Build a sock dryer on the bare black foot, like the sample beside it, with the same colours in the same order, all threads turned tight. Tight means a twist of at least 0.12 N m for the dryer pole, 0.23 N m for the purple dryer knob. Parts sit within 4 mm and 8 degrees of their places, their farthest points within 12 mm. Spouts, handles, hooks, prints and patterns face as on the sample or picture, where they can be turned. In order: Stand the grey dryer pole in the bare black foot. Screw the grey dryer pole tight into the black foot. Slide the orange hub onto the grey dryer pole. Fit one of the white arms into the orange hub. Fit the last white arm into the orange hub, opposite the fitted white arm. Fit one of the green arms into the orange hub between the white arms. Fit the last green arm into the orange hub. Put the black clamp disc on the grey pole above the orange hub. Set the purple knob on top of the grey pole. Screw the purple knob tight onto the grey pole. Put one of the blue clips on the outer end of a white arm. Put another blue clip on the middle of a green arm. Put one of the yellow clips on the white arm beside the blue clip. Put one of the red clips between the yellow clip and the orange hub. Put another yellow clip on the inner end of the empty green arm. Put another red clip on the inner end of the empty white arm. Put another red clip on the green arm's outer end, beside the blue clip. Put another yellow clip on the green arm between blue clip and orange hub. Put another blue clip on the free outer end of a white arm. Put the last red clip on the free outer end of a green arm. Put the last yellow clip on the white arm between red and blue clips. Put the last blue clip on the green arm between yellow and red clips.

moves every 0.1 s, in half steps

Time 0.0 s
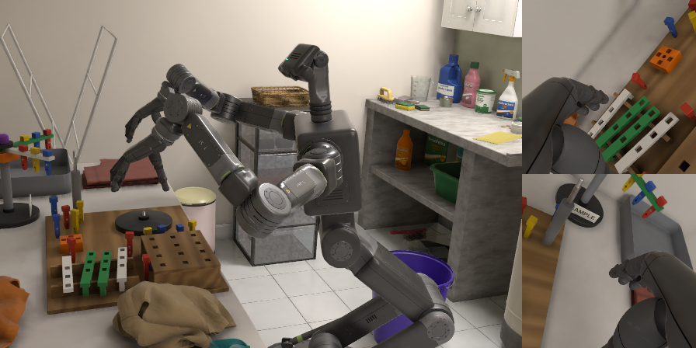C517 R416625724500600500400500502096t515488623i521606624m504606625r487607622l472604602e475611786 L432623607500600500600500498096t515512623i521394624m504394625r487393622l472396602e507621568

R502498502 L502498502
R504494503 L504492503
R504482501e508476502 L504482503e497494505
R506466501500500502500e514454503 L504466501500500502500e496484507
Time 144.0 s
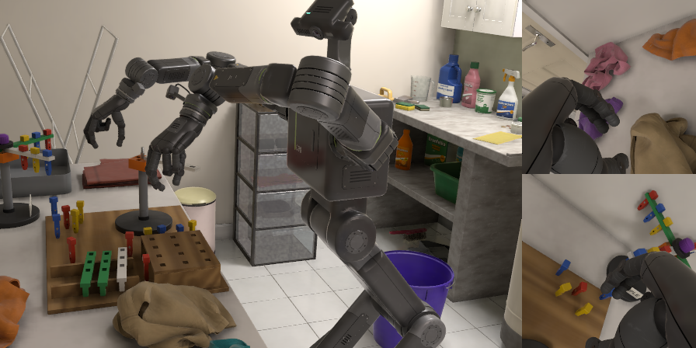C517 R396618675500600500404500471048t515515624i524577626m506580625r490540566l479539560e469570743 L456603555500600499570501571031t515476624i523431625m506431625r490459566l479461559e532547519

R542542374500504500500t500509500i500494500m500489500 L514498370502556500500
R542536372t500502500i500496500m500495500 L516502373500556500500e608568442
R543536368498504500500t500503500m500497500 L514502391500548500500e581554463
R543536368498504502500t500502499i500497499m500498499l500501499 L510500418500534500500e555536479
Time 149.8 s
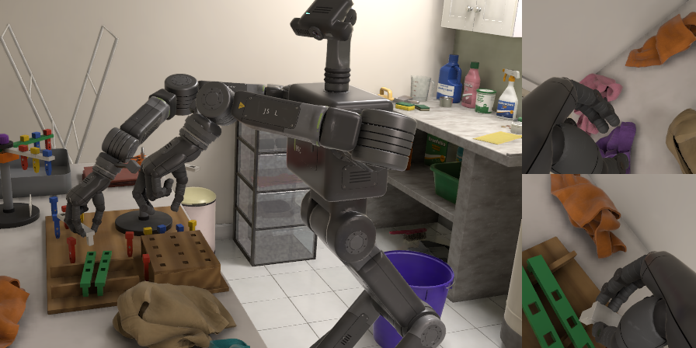C517 R398650604500600500424500435016t515530624i523561626m506562625r490542556l478542551e447581688 L458604524500600500595500532031t515476624i523431625m506431625r490459566l479461559e556563505

R462444619
R471442621498496500500e515476605
R481442623498502500500e522472602
R491442625498502500500e528478604
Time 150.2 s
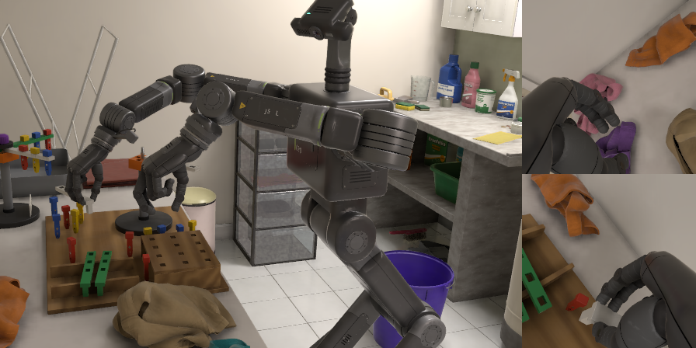C517 R393638628500600499426499433016t515530624i523561626m506562625r490543556l478542551e450577710 L458604524500600500595500532031t515476624i523431625m506431625r490459566l479461559e556563505

R499440624500500500500e538484604
R509442626500494500500e546486603
R520442624500490502500
R530444622502486502500
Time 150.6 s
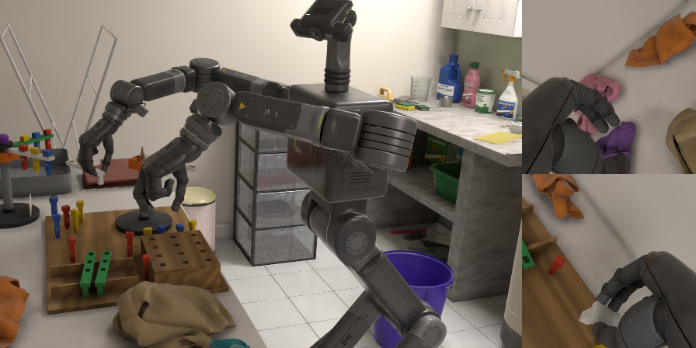C517 R395627653499600498429497430016t515530624i523561626m506562625r490543556l478542551e459574731 L458604524500600500595500532031t515476624i523431625m506431625r490459566l479461559e556564505

R537444620502480502500
R548448618504476501500
R556450615504472501500
R561456604505470503500
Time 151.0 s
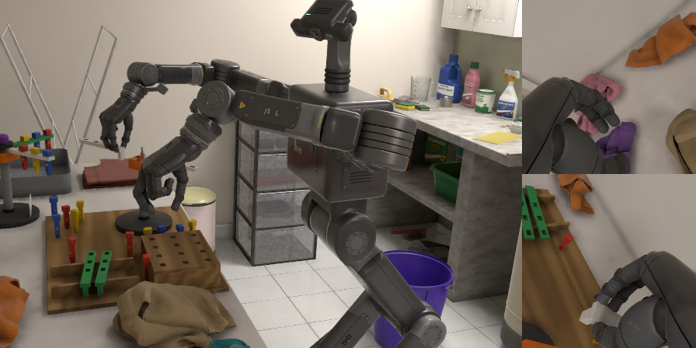C517 R404618674497600499440498420016t515530624i523561626m506562625r490543556l478542551e474576749 L458604524500600500595500532031t515476624i523431625m506431625r490459566l479461559e556563505

R557466591505470503500e563510554
R546488566504476501500
R527516538502486498500
R513528515502494498500
